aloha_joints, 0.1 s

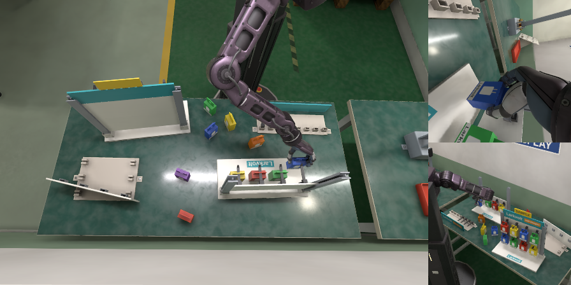R joints 18 59 -55 95 15 -20 -2, 473 -281 124, 47 -33 -82, 57 82 0, 49, tips 12 8 104, 18 69 105, 3 70 105, -10 66 102, -23 66 92. Torso joints 782. Base. Camera 434 -696 920, -25 24 -94, 60 80 4
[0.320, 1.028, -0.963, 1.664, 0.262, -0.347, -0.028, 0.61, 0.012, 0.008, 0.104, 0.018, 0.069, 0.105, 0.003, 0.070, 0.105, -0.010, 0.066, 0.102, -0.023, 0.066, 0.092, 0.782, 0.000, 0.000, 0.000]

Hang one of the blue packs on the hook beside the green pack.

[0.367, 1.033, -1.006, 1.643, 0.312, -0.339, -0.049, 0.43, 0.013, 0.016, 0.104, 0.018, 0.065, 0.105, 0.003, 0.067, 0.105, -0.010, 0.066, 0.102, -0.023, 0.066, 0.092, 0.782, 0.000, 0.000, 0.000]
